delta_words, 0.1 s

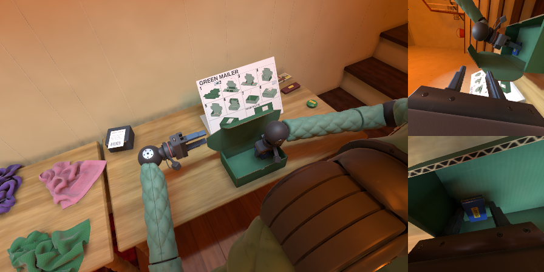R 183 856 631, -11 96 27, -93 0 -38, 58. L -74 641 560, 93 0 38, -6 99 15, 46. Base. Camera 1659, -8 75 66, 99 11 0

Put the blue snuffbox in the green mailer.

R right 1 up 5 near 1 open 1 L right 0 B500500500
